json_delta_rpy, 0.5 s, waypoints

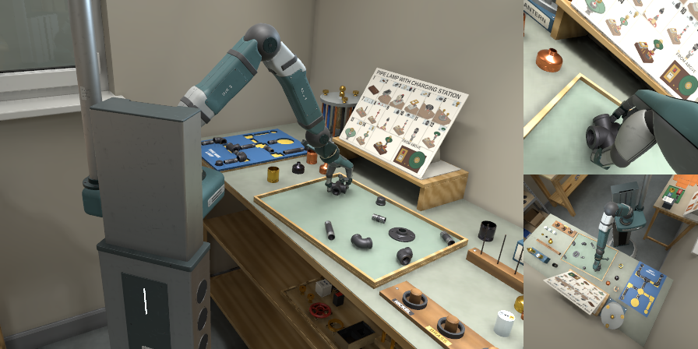R 473 -378 30, 3 3 -100, 68 -73 0, 35, tips 15 13 125, 15 81 126, 6 44 74. Base. Camera -1030 -584 743, 87 28 -41, 32 -95 3

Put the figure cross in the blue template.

{"arm": {"grip": 0.15, "thumb": {"thumb_x": 1.0, "thumb_y": 7.9, "thumb_z": -0.9}, "index": {"index_x": 0.9, "index_y": -10.5, "index_z": -0.9}, "middle": {"middle_x": 0.0, "middle_y": 0.0, "middle_z": 0.1}}}
